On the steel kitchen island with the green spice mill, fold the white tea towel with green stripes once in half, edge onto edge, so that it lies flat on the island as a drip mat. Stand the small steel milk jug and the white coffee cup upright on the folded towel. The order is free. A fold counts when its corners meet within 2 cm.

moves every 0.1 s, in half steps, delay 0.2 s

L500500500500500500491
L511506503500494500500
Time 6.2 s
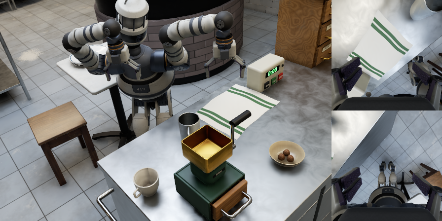C536 R436671541500600500401500511120e381637574 L541671526500600500401500511120e488637562

L529516506500486500475
L553530511500478500500
L575542515500468500469
L587550518500462500500
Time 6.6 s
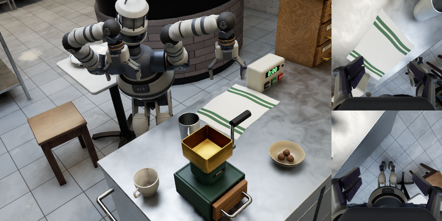C536 R435671541500600500401500511120e381637574 L546674527500600500400500503094e491637561

L592552521500460500478e563522479
L592552521500460500500e565526481
L594552520500460500478e571528485
L593552518499460498500e572528491
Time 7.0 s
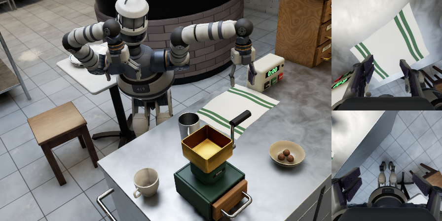C536 R435671541500600500401500511120e381637574 L563684531499600500403499476062e504641558

L593552518499460498479e575532494
L589552517499460498500e575536499
L582550517500462500495e575536505
L576550517499470498500e570538504
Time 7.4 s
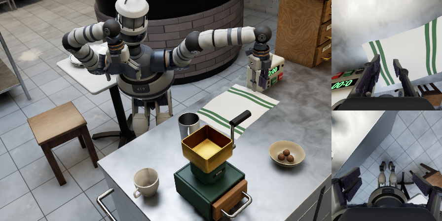C536 R436671541500600500401500511120e381636574 L581694534498600500413499451030e519647556

L569546513498484499500
L560544511
L548538509
L531526505
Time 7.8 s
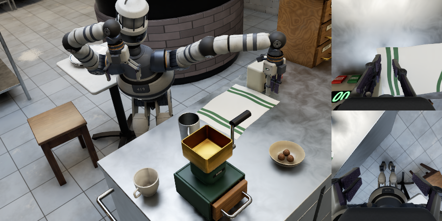C536 R436671541500600500401500511120e381637574 L595703537498600500420498440029e532654558

L515512502
hold
hold
L500500500
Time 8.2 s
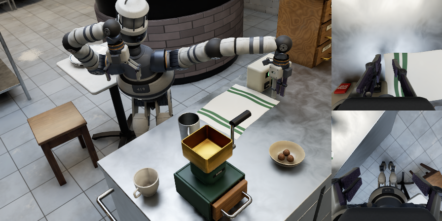C536 R436671541500600500401500511120e381637574 L599707538499600499420498440029e536657560

L500512500
L500528500
L499540498
L499538498499500498500
L500528500
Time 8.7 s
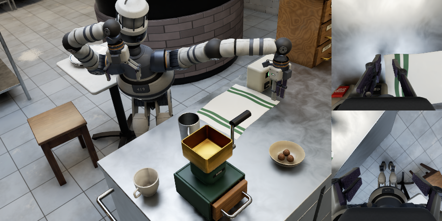C536 R436671541500600500401500511120e381637574 L599711538499600499420498440029e535658558

L499516502
hold
L502510501502500501493
L501508502
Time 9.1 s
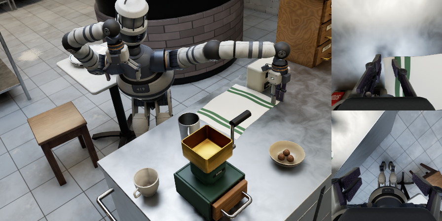C536 R435671541500600500401500511120e381637574 L598714537500600498420499440028e534658557

L498506499502500499486
L495506497
L493506496502500499481
L494504495
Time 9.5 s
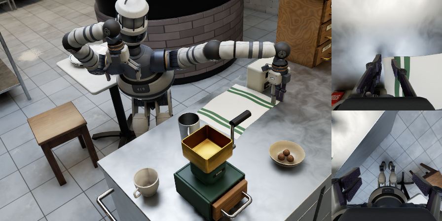C536 R435671541500600500401500511120e381637574 L598714537500600498420499440011e534658557

L494504495502500499495
L492504494
L492504494
L494504495
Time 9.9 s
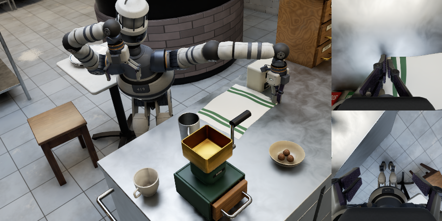C536 R435671541500600500401500511120e381637574 L596714536500600499420499440002e532658556

hold
hold
hold
hold
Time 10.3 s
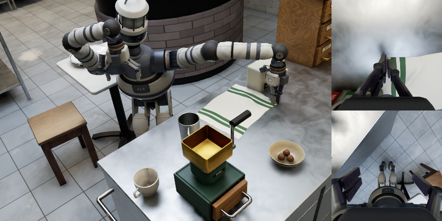C536 R435671541500600500401500511120e381637574 L596714536500600499420499440002e531657556

hold
L499498498
L492480494501498502500
L483460491
L473444485502496499500
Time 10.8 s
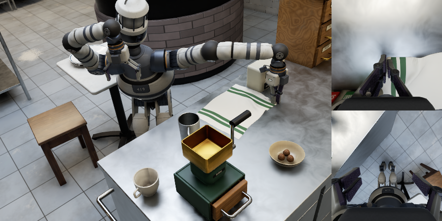C536 R436671541500600500401500511120e381637574 L596713535499600499420499440002e531657556

L467440479502494499500
L460438472502492499500
L455436469501492502500
L452440466501494502500
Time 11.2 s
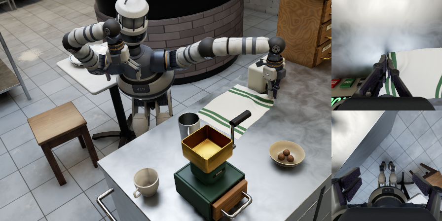C536 R436671541500600500401500511120e381637574 L589702532500600500422500437002e527653556

L451444462500492500500
L449452457500492500500
L446458451498490501500
L444472446499490502500
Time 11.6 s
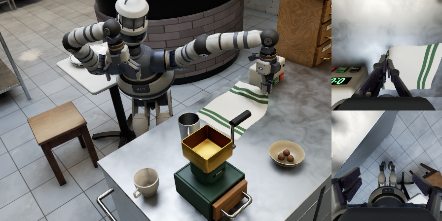C536 R436671541500600500401500511120e381637574 L578689523500600500426500433002e523650556

L443486442501490502500
L444504439501490502500e481522479
L447518441498490501500
L449528440498490501500
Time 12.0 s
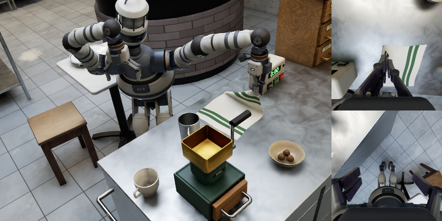C536 R436671541500600500401500511120e381637574 L569687513500600501430500428002e520651554

L449534442498490501500
L459532452500492500500
L469524465500494500500
L482514480
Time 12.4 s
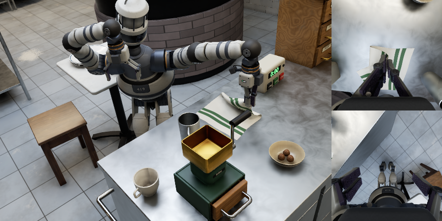C536 R436671541500600500401500511120e381637574 L559693502500600500435500424002e515656549

L493506492498498501500
hold
hold
hold
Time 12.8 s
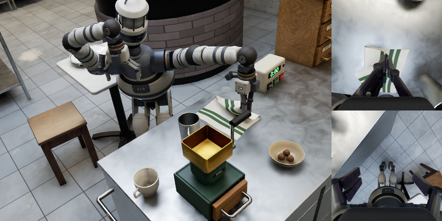C536 R436671541500600500401500511120e381637574 L556694500500600500437500423002e514657548

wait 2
L490512488
L480524475500502500500
L472536462499502498500
L472538460498502499500
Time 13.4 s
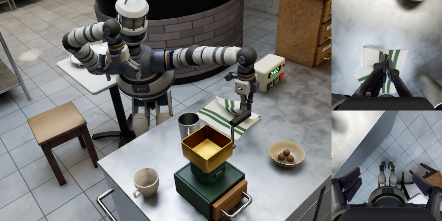C536 R436671541500600500401500511120e381637574 L555697498500600500436500423002e513658547

L473538464498502499500
L476536470
L482534474
L485532479
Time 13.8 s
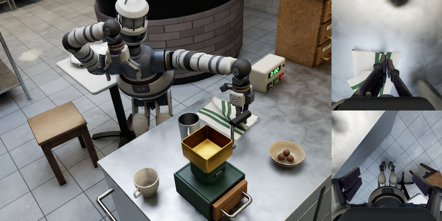C536 R435671541500600500401500511120e381637574 L549705490501600499435500424002e511662545

L489528484
L490526486498500501527
L493516492
hold
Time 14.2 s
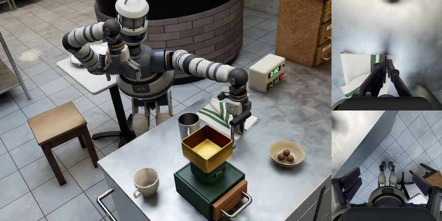C536 R436671541500600500401500511120e381637574 L547710487500600499435499424002e510665543

hold
hold
hold
L499500498
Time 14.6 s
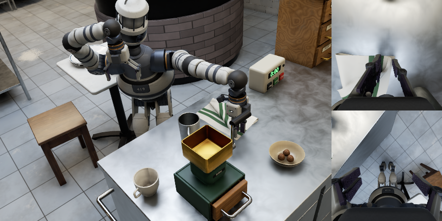C536 R436671541500600500401500511120e381637574 L547711487500600498435499424029e509665543

L493500492496500501500
L489498483494500502500
L485498477490502503500
L485500477490502503500
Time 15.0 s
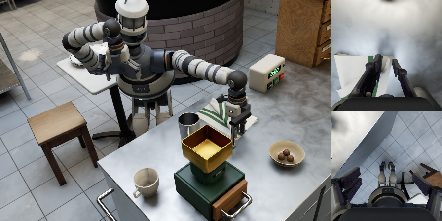C536 R435671541500600500401500511120e381637574 L545710485500600496435497424029e509665543

L489504483
L490508488
L493512492498500501500
L493510492
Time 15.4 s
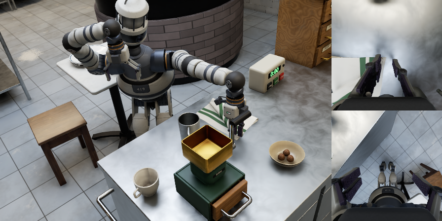C536 R436671541500600500401500511120e381637574 L543711482498600492435493425029e509666543

L496506495
hold
hold
hold
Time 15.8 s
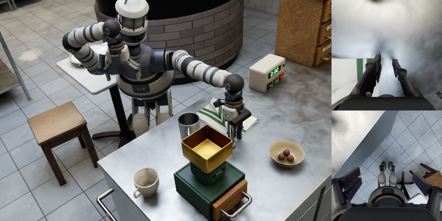C536 R436671541500600500401500511120e381637574 L542712481498600492435493425029e508666542

hold
L501478502496500499505
L502454506493500498510e479478508
L502438522491502497500e464458511
L505442544494506495507e451450517
L512462574499510498500e445450518
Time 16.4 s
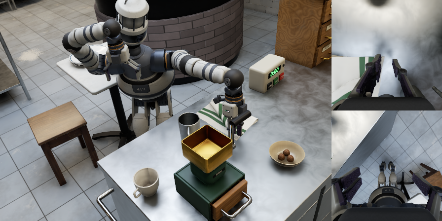C536 R436671541500600500401500511120e381636574 L543704483500599487434490426038e505662544

L515478594506514500495
L517492607509516502500
L518496609511516501496
L518498609513516500500e473472521
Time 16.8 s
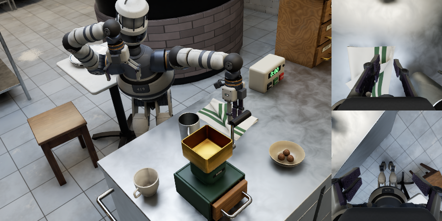C536 R436671541500600500401500511120e381637574 L546700501498599489427491432032e494653548

L517500607513516500500e479476519
L517506606513516500500e484480517
L515512600511516501500e488482516
L513520586
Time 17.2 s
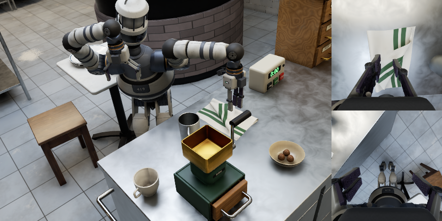C536 R436671541500600500401500511120e381637574 L549700520498600494421494438031e489647552

L513526571506504500497
L510530553
L506528540
L502518522
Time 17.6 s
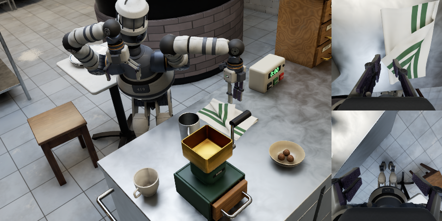C536 R436671541500600500401500511120e381637574 L551705535497600497419496442028e488644555

hold
L501502502
hold
hold
hold
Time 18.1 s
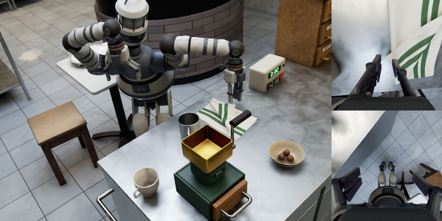C536 R436671541500600500401500511120e381637574 L552707537497600498419497442028e488644555

hold
L499508496500504500500
L498526488500512500500
L498538486500514500500
L499538490500510500500
L499528496
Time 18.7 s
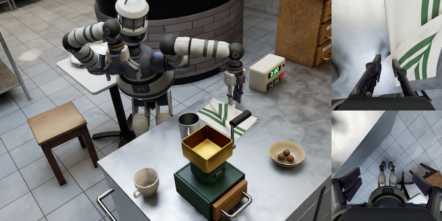C536 R436671541500600500401500511120e381637574 L551712535497600498415497447028e488646554

L499516498
L500512500
L502508499
L500506500500500500493
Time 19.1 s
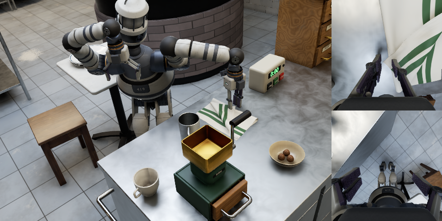C536 R435671541500600500401500511120e381637574 L551714534497600498414496449028e489646553

L498506499
L494504495502500499486
L492504494
L493504496501500498490
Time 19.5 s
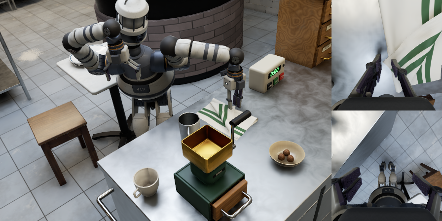C536 R435671541500600500401500511120e381637574 L550714534496600498414496449020e488646553

L493504496499500498494
L492504494500500500494
L492504494
hold
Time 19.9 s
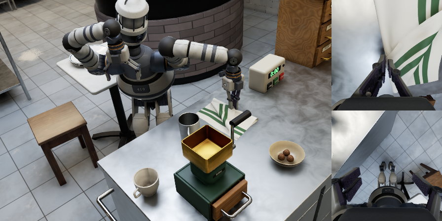C536 R435671541500600500401500511120e381637574 L549714533497600498414496449002e487646553

L496504499
L498504499
hold
hold
